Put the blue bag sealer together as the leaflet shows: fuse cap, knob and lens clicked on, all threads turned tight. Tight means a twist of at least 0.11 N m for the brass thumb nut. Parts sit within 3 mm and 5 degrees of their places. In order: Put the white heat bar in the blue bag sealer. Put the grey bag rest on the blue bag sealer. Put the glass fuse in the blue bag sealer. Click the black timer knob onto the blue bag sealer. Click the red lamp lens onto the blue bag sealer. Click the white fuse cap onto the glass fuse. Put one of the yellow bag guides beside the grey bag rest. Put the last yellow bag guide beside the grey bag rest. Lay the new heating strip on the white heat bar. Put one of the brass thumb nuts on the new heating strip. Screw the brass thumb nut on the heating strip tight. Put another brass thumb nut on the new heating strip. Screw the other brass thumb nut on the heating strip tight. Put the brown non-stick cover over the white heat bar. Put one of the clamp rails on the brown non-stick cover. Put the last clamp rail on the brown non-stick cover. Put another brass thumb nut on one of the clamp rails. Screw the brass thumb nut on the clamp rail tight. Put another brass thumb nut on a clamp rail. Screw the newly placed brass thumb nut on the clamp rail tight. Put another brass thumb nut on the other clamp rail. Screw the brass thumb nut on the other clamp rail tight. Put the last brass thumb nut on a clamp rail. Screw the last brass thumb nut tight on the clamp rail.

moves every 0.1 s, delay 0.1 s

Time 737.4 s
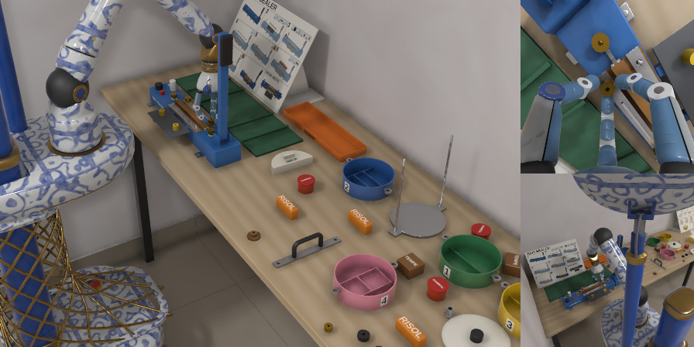C536 R461797737497598480418509557023t500481647i517510647m483510647e408680726

R500500500500503499500t500505500i495497500
R499500500500512497500t500506500i495497500m505497500
R499500500499523495500t500502499i497498499m502498499
R500500500499538493500t500506497i493497496m506496496e492504513
R500500500499550490500t500509495i489494494m510493494
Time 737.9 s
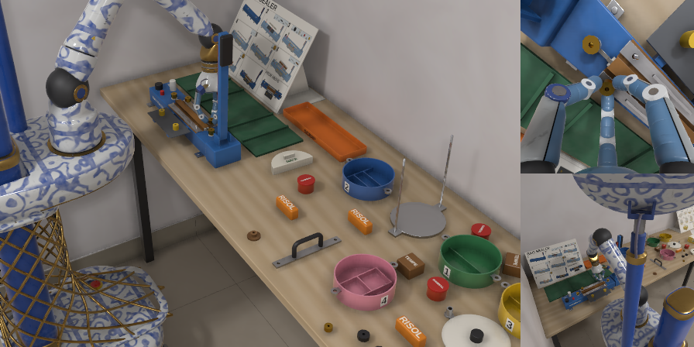C536 R461797737497598480444515582015t500484647i514508647m487508647e406680729

R500500500498554489500t500510495i488494493m511492493
R500500500498555489500i489494494m510493494
R500499500498556488500t500510495e488509518
R499499500498555488500i491495495
R499499500498555489500
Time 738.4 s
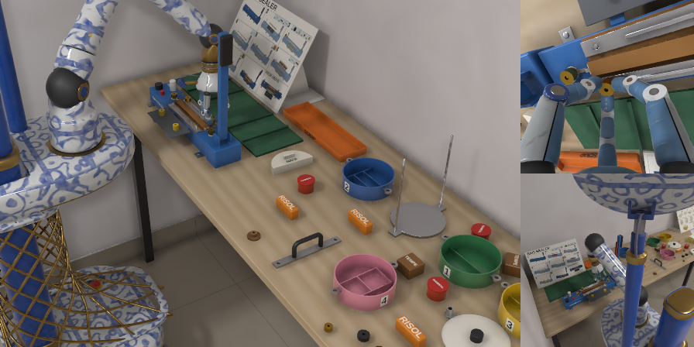C536 R461798737497598480548519586014t500484647i512507646m487508647e400685738

R500499500498555489500
R499500500498555489500e488514519
R499500500498555488500i492494496m511491493
R499500500498555488500
R499500500498555489500e489517518
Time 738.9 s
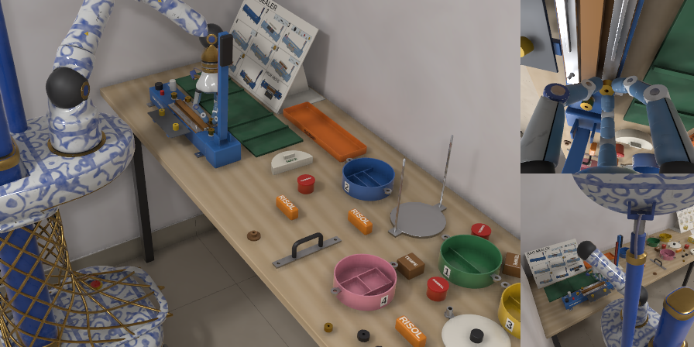C536 R461798736497598480600502498014t500485646i512508646m487509647e394692748

R499500500498556489500
R499500500498555489500
R499500500498555489500e491520516
R499500500498555488500
R499500500498555488500
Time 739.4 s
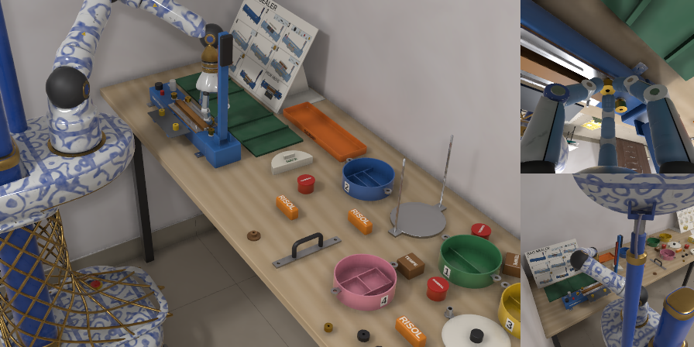C536 R461798736497598480544484412014t500486646i513509647m487509647e389702757

R500500500498556489500i491492495m511489493e493522514
R500500500498555489500
R500500500498555489500
R500500499498555489500t500507497i489492493m509488493e495522510
R500500500498551490500
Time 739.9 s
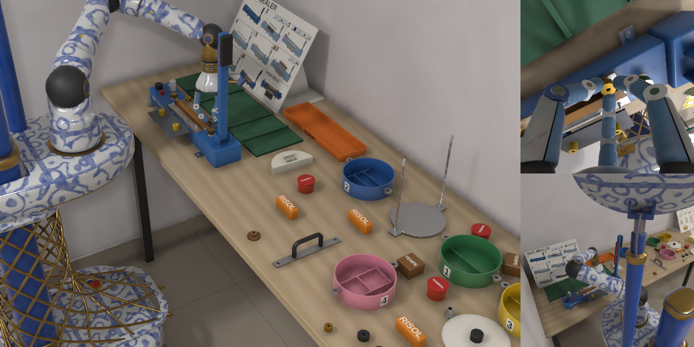C536 R461798736497598480441482422014t500486646i514508647m489509646e386714763

R499500500499532493500
hold
R500500500i488494493m507489494
hold
Rt500506497i491496495m506493496
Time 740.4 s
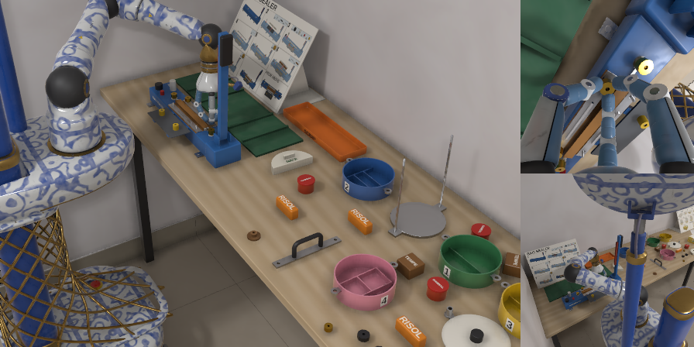C536 R460798736497598481420486441014t500485646i514508647m489508646e385717764

Rt500502499i497498499m502497499
R500500500500498501500t500499500i501500500m500501500
R500500500500489503500t500499500i502500500m499501500
R500500500500477505500t500498500i502500500m498501500e501495498
R500500500501462507500t500498500i502500500
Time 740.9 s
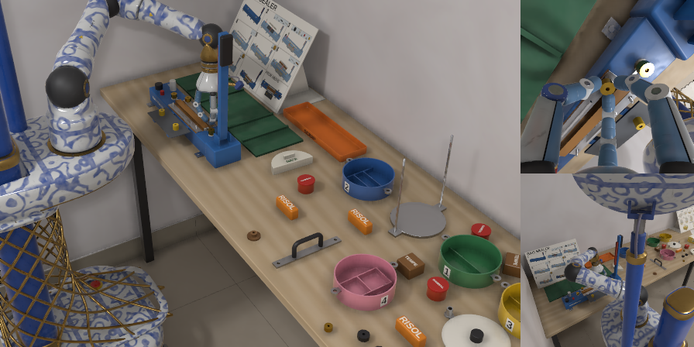C536 R461798736497598480433483428018t500483646i516509647m487509646e386715764

R500500500502451510500t500497500i502501500m498501500
R500499499502446511500t500499500e504481491
R500499500501445511500t500499500m498501500
R500499500501445510500
R501499500502445511500i500500499m498500500
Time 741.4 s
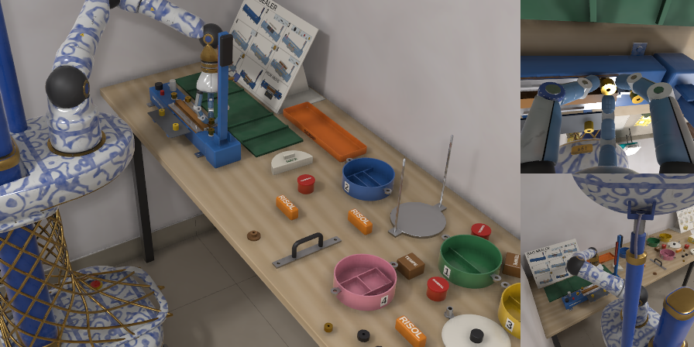C536 R460798736497598480529482406023t500480646i518510647m485511646e388704758

R500500500502445511500e508481486
R500500500501445511500
R500499500501445511500
R500499499502445511500e510482484
R500500499502445511500
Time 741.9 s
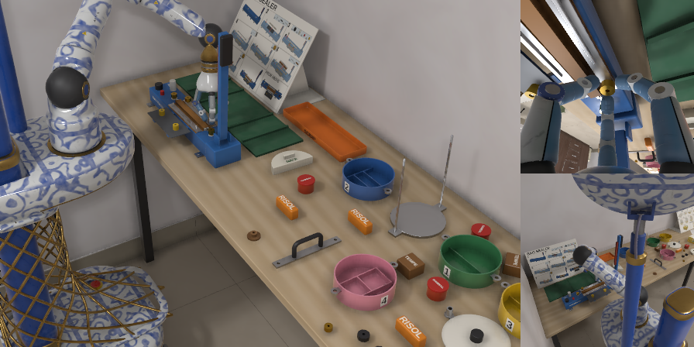C536 R461798736498598480598499482023t500480646i518510646m483510646e393693750

R500500500501445511500
R500500500501445511500
R500499501502445511500e511488484
R500499500502446512500
R500500500501446511500
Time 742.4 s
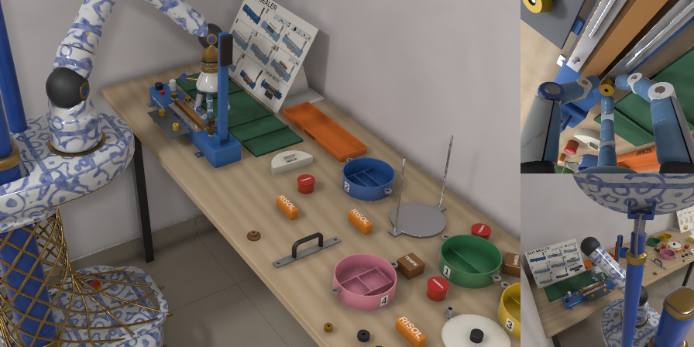C536 R461798737497598481561517577023t500481646i518510646m483510646e399685740

R501500500502445511500
R500499500502445511500e510493484
R500499500501445511500
R499500500501445511500
R500500500502446511500
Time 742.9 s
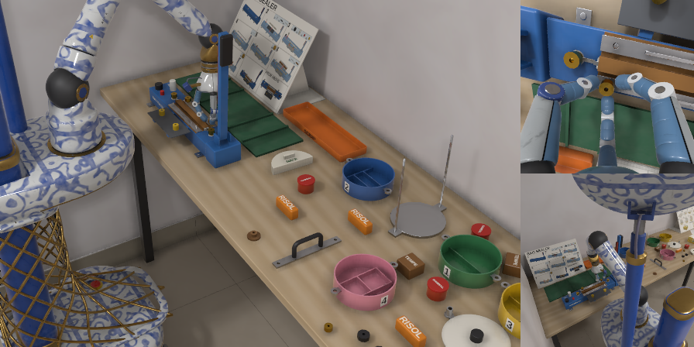C536 R461797737497598481459517590023t500481646i518510646m483510646e405681731

R500500500502450511500
R500499500501469507500
R500500500500489502500
R500500500
hold
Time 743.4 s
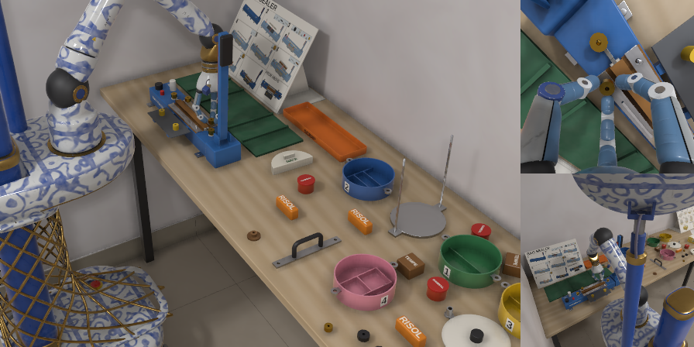C536 R461797737497598481420509559023t500481646i518510646m483510646e408680726

Rt500502500i498499500m502498500
R500500500500501500500t500504500i496498500m504497500
R500500500500503499500t500504500e497501504
R500499500500512497500t500500501i496498500m504497500
R499499500499523495500t500499500i500501500m504497500
R500500500499538493500t500501500i499500500m501500500
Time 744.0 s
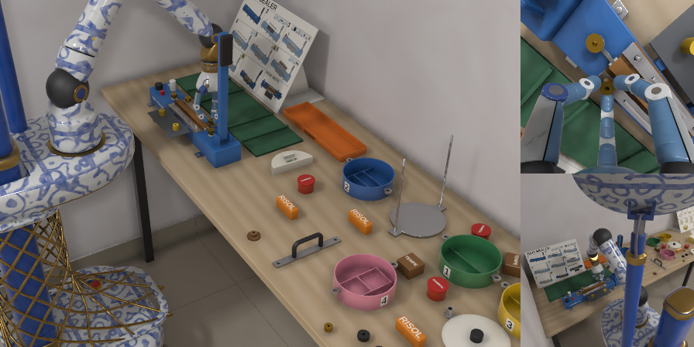C536 R461797737497598481433513573017t500482647i515508647m487508647e406680728

R500500499499550490500t500505498i495497497m505497497
R500500499498555489500t500509496i491495495m508494494e489506517
R500500499498556489500t500510495i489494494m511491493
R500500500498555489500t500509496
R499500500498555489500i491494496e489510518
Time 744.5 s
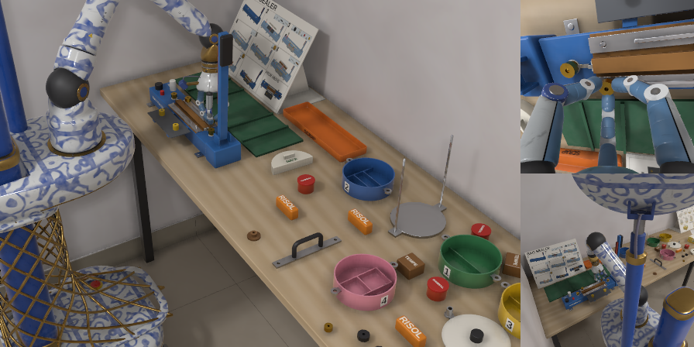C536 R461798736497598481531519593014t500484646i512508645m488509646e401684736

R499500500499555489500i492494496
R499500500499555489500e488512518
R499500499498555489500
R499500500498556489500
R499500500498556489500e489516519
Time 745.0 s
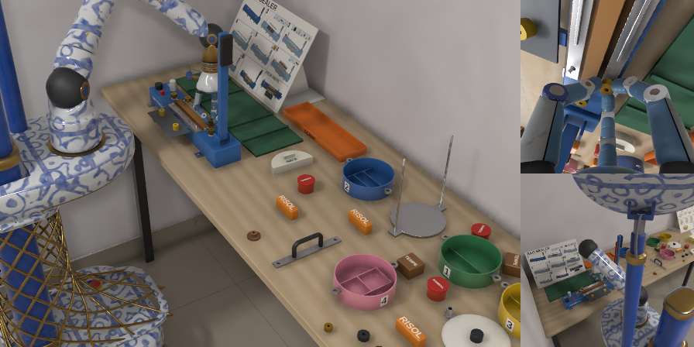C536 R461798736497598481599506516014t500484646i511508645m487509647e395690746

R499500500498555489500m512490492
R499500500498555489500
R499500500498555489500m511490493e490520517
R499501500498555489500
R499501501498555489500
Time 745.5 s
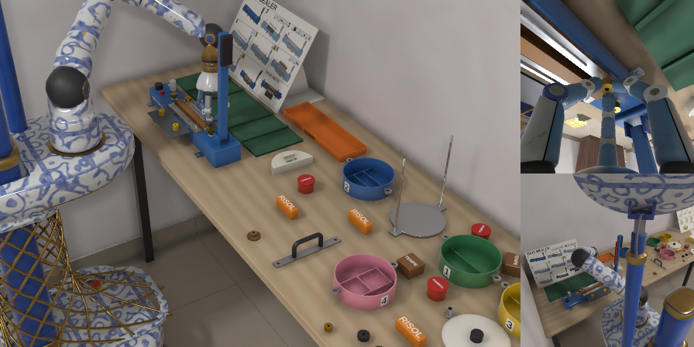C536 R461797736497598480560486421013t500485646i512509646m489509646e390700756

R499501500499555489500e492522514
R499502500499555489500
R499502500498556489500
R500502500498556489500i491493495m507490495e495522511
R500502500498555489500
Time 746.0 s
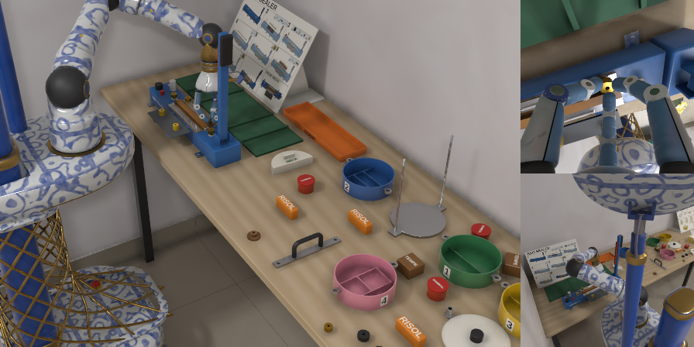C536 R461797736497598481456482412012t500485646i511507645m490509646e386712762

R500503500499551490500t500506497i494496497m505491496e496522509
R500503500499532494500t500505498i498499499m503492497
hold
R500503500500501500500
Ri499500500
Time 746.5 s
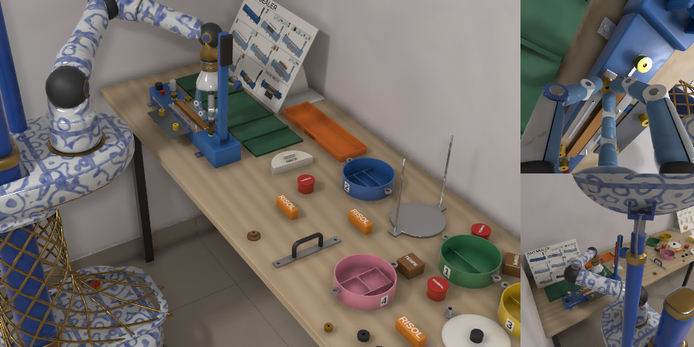C536 R460797736497598480418487444011t500484646i511507644m490508646e385718765

R500500500500500500500
hold
Rm503492497
Ri498499499m504495498
R500500500500500500500m504497498
Ri498498499
hold
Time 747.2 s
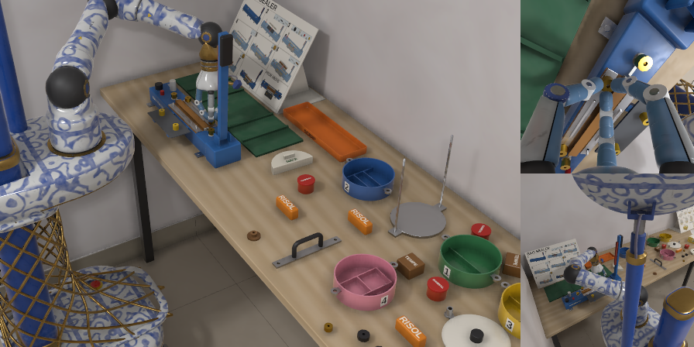C536 R460797737498598481418487445009t500486646i511507645m490504645e384717765

hold
Rm503499499
R500502498500499501500t500502499i499499499m501499499
R500503498500497501500t500499500i501500500m499500500
R500503498500488503500i501501500
R500503498501477505500t500498500i502501501m499501500
R501503498501463508500t500498500i504501501m498502500e504489495
R501503499501451510500t500498500i505502501
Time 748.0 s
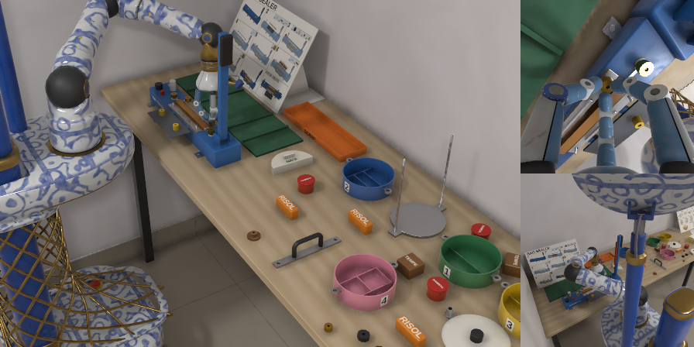C536 R460797736497598481436483425012t500484646i510508644m488504644e386714763

R500502499501446511500t500498500i506502502m498503501
R500502499502445511500t500499500i507502503e505482491
R500502500502445511500i507501503m499503501
R500500500501445511500m500501500
R500499500501446511500i499499500
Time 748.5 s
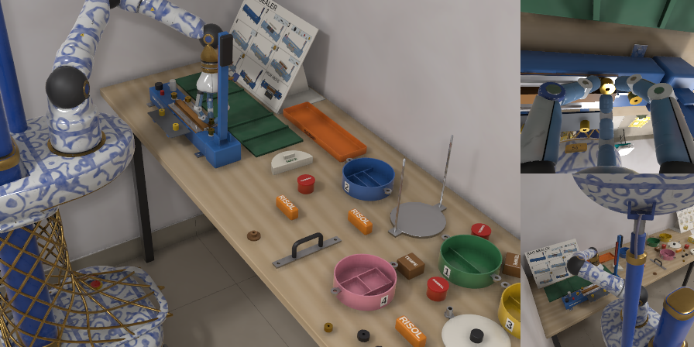C536 R460798736497598480535482408020t500482646i517510646m485507645e389703757

R501499500502446511500i497499499e508481486
R501499500502446511500m499500500
R500500500501446511500
R500500500501446511500
R500500500502446511500e509485485
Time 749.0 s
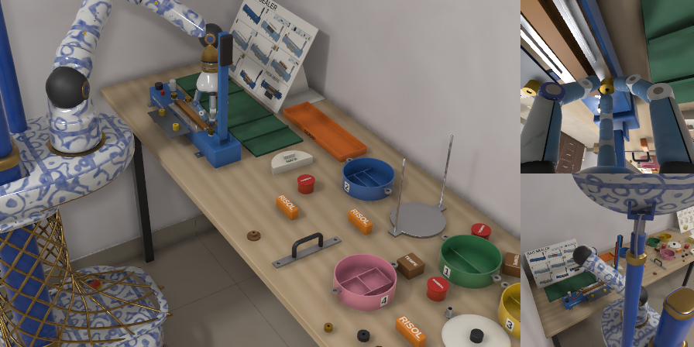C536 R461798736498598479599500486019t500482646i515510646m485507645e394692748

R500499500502446511500
R500499501501447511500i501500500
R500500500501446511500
R500500500501446511500e510489483
R500499500502446511500t500499500m500501500
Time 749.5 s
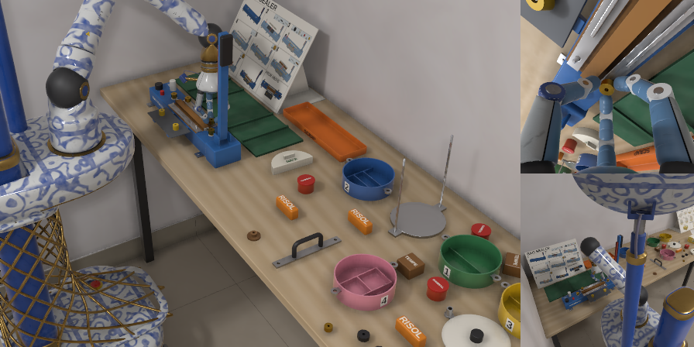C536 R461798736498598480559517579020t500482646i516509646m484507645e399685739

R500499500502446512500
R500500500501446511500e510493486
R500500500501446511500i501500501m499501501
R499500500501446511500m499501501
R500501500502450510500m499501501
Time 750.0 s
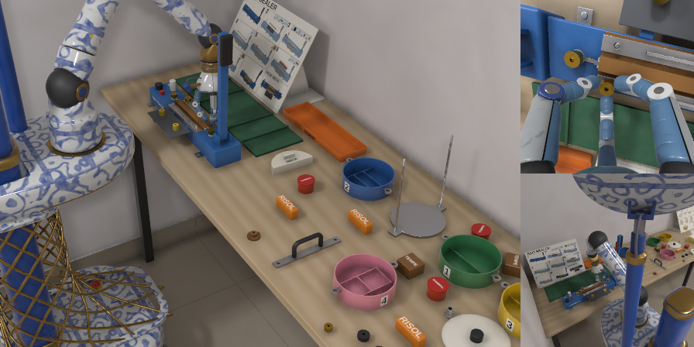C536 R461797737498598480458517589022t500481646i516510646m484509646e405680730

R500501500501470507500
R500500500500490502500m499501500
hold
hold
R500499500500501500500t500502500i498499500m502499500
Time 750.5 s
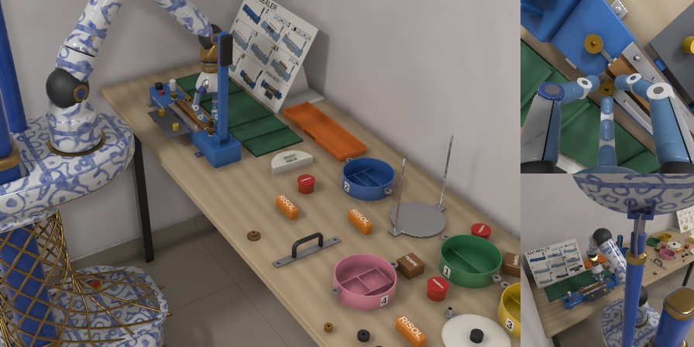C536 R461798737498598481427512567023t500481646i517509647m483510646e407680727

R500499500500503500500t500504500i496498500m504498500
R500500500500512498500i496498500e496502506
R500500500500523495500t500499500i495497500m504498500
R500500500499537492500i500500499m504498500
R500500499499549490500m504498500
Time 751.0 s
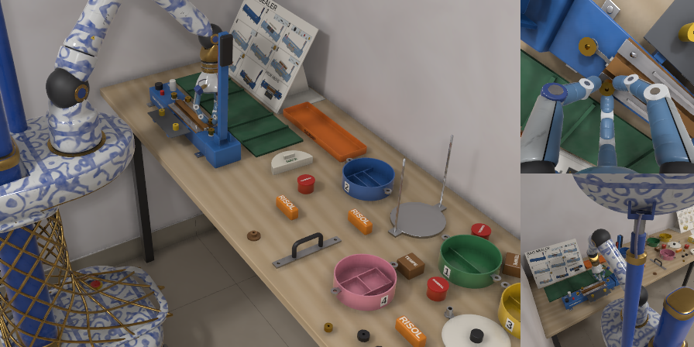C536 R461797737498598481448515584017t500482647i514508648m486508647e405681731

R500500500499553490500t500503499i495498497m503498498
R500500499499554490500t500507498i491495497m506495496e489509518
R500500499499555489500t500510496i487493494m510492493
R500500499498554489500i489493495
R500501499498554489500
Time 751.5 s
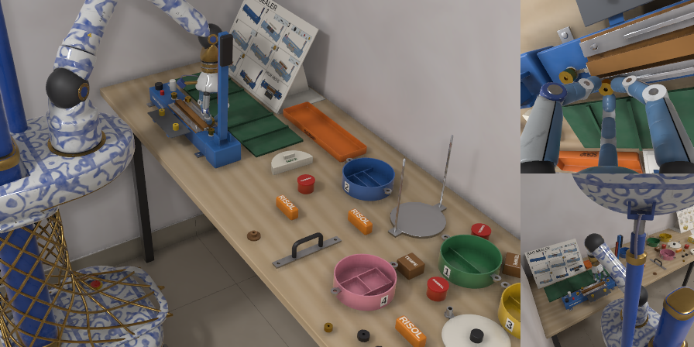C536 R461798737498598481548517586014t500483646i511507646m488510646e399685739

R500500499499554489500m509491494e489513518
R499500499499554489500
R499501499499554489500
R499501499499555489500e489516518
R499501499499554489500
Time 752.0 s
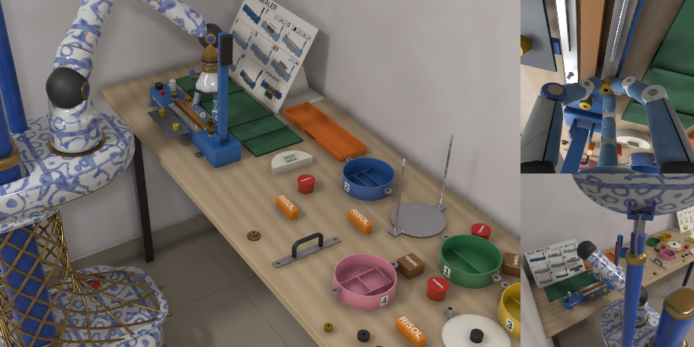C536 R461798736498598481600501499014t500484646i511507646m489510646e393693749

R499501499499554490500
R498501499499554490500e490520517
R498501500498554489500i489492493
R498501500498554489500
R499502500499554490500e493522514
